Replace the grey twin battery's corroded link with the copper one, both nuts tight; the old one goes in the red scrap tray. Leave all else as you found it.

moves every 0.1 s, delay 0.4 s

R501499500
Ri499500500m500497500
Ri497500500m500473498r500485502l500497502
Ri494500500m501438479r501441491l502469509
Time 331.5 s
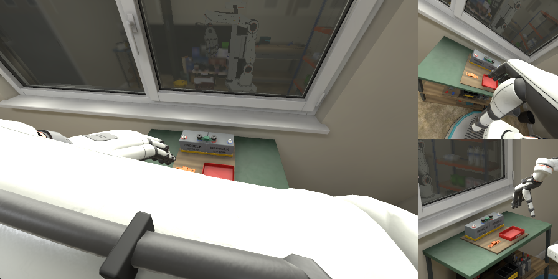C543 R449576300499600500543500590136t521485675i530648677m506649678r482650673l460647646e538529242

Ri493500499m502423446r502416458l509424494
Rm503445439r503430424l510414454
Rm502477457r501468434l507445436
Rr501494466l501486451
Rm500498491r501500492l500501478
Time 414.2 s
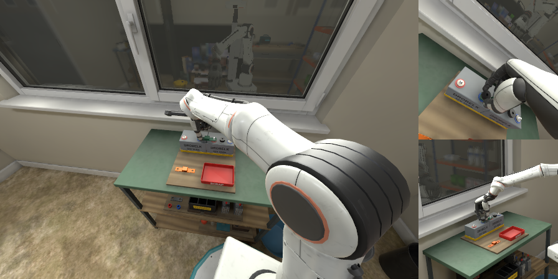C543 R484621394500600501514499599006t510547677i532585678m509564614r485557602l469556591e528535270

Rt498498500i503505500
Rt505494499i497508500
Rt512491499i488509500
Rt517491500i484508500
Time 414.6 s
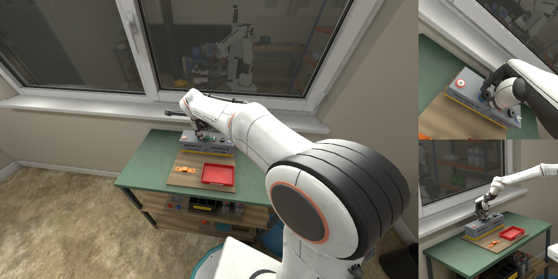C543 R483621394500600501514500599000t503551677i537580678m509564615r485557603l469556592e528535270

Rt514496500i487503500
Rt508505499i493494499
Rt504514497i499485497
Rt503520496i502481496
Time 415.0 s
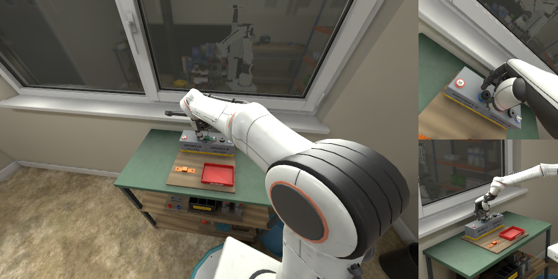C543 R484621394500600501514500599010t507545677i535589679m509564615r485557603l469556592e528535270

Rt499519495i503482495
Rt498519496
Rt497519495i504482494
Rt497520495i505482494
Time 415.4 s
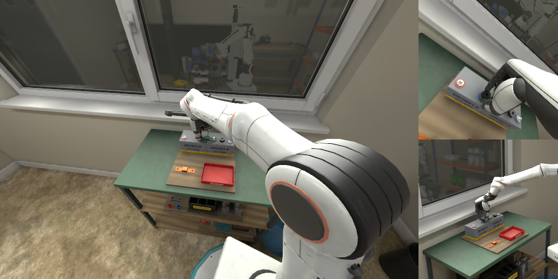C543 R484621394500600501514499599013t520543677i522589678m509564615r485557603l469556592e528535270

Rt497521495i506481494
R501499499t498523495i506480494
Rt500523496i504480494
Rt503522497i501480495
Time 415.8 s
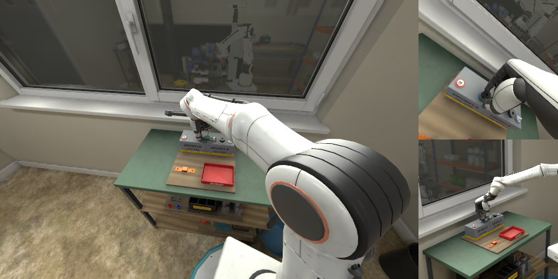C543 R484621394500600501514499599011t518544677i523588679m509564615r485557603l469556592e528535270

Rt505520498i498482495
Rt498502500i503499500
Rt496499500i504502500
Rt497497500i504504500
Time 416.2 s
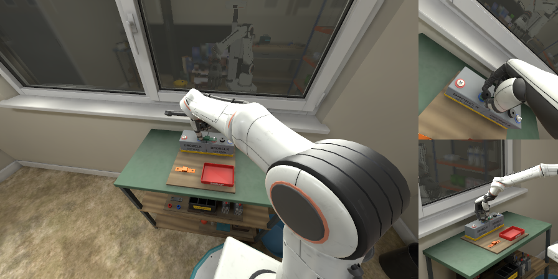C543 R484621394500600501514499599004t507549676i534584678m509564615r485557603l469556592e528535270

Rt502495500i499506500
Rt509491500i491509500
Rt516490500i485509500
Rt516493500i485506500
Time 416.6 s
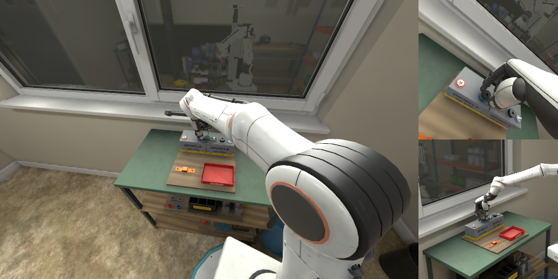C543 R484621394500600501514499599000t502551677i539581678m509564615r485557603l469556592e528535270

Rt511501499i491498499
Rt505511498i497489498
Rt503518496i501482496
Rt498518496i502482496
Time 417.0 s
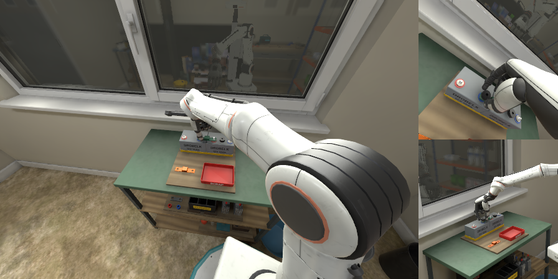C543 R484621394500600501514499599013t510543677i532591679m509564615r485557603l469556592e528535270

hold
Rt497518496i504483495
Rt497519495i505482494
Rt497520495i506482494
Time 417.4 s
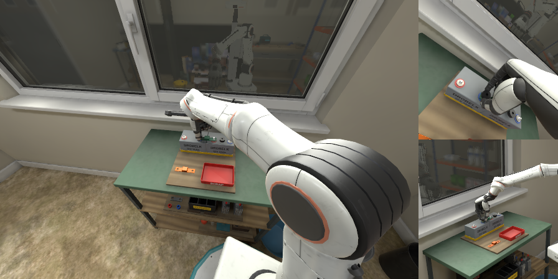C543 R484621394500600501514499599011t521544677i522588678m509564615r485557603l469556592e528535270

Rt498521495i505481494
Rt500522496i504481494
Rt502522497i502481495
Rt504522497i500481495
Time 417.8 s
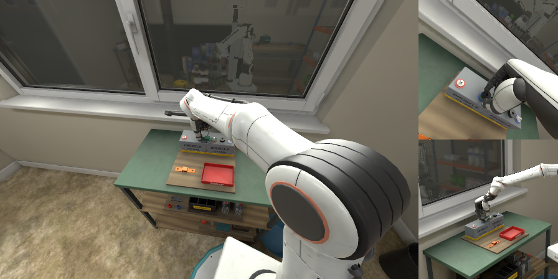C543 R484621394500600501514499599009t516545677i525587679m509564615r485557603l469556592e528535270

Rt497504500i503498500
Rt496501500i503501500
Rt496499500i504503500
Rt499497500i501504500
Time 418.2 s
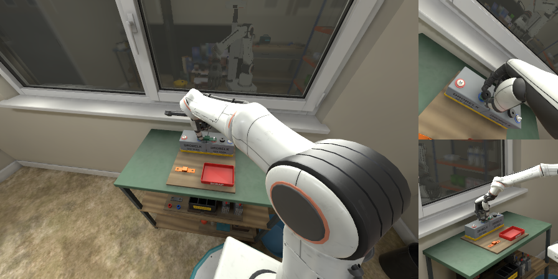C543 R484621394500600501514499599003t507549677i535583678m509564615r485557603l469556592e528535270

Rt506493500i495508500
Rt513491500i487509500
Rt517492500i484508500
Rt513497499i487502499
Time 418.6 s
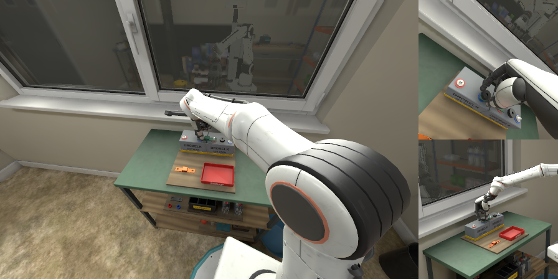C543 R484621394500600501514499599002t502550677i540582678m509564615r485557603l469556592e528535270

Rt507506498i494493498
Rt504516497i500484497
Rt502519496i502482496
Rt498518496i503482496
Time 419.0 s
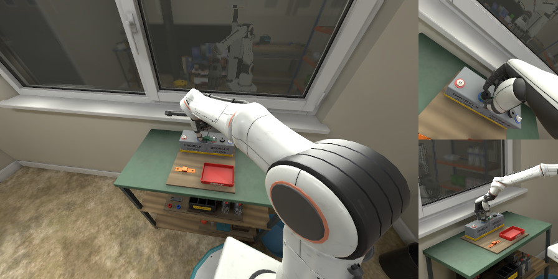C543 R484621394500600501514499599015t514542678i528592679m509564615r485557603l469556592e528535270

Ri504482495
Rt497519495i505482495
Rt497520495i505482494
Rt497521495i505481494
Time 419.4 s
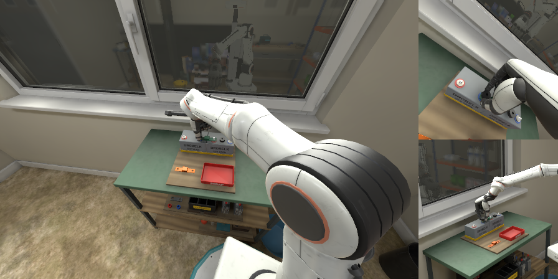C543 R484621394500600501514499599011t520544677i522588678m509564615r485557603l469556592e528535270

Rt498522496i504481494
Rt500523496i503480494
Rt502523497i501480495
Ri499481495
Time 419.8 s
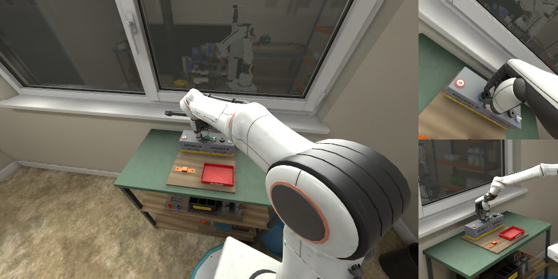C543 R484621394500600501514499599010t515545677i526587679m509564615r485557603l469556592e528535270

Rt497502500i503499500
Rt497498500i505503500
Rt498497500i503504500
Rt503494500i498507500
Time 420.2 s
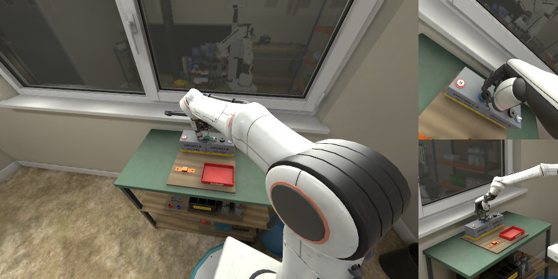C543 R483621394500600501514499599002t505550677i536583678m509564615r485557603l469556592e528535270

Rt511491500i490509500
Rt516491500i484508500
Rt515495500i485504500
Rt510503499i492496499
